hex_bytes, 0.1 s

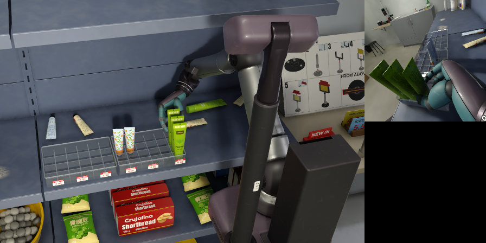R 9 1033 1268, 17 60 -78, -98 2 -20, 17, tips 15 23 124, 15 66 125, 7 45 63, -10 43 56, -22 42 51. Base. Camera 1967, 3 62 78, 100 -4 0

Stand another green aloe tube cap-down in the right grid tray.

80E8017F3800800800C4B7F67DF8017FE822802800800800800800800800800800800800800
